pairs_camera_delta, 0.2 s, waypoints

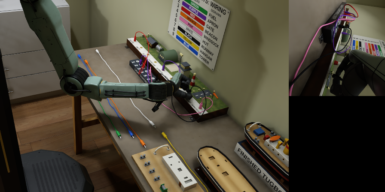R 215 -17 1459, 83 32 46, -14 -68 72, 0, tips 24 43 128, 25 66 130, 8 54 76, -13 52 68. Base. Camera 916, 10 -79 -60

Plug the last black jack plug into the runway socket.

position x=+1 y=-8 z=-6 rotation rx=+0.0 ry=+0.1 rz=-0.2 grip=+1 thumb thumb_x=+2 thumb_y=+14 thumb_z=-7 index index_x=+4 index_y=-16 index_z=-11 middle middle_x=+0 middle_y=-1 middle_z=+1 ring ring_x=+0 ring_y=-1 ring_z=+0 | base forward=+0 left=+0 turn_left=+0.0
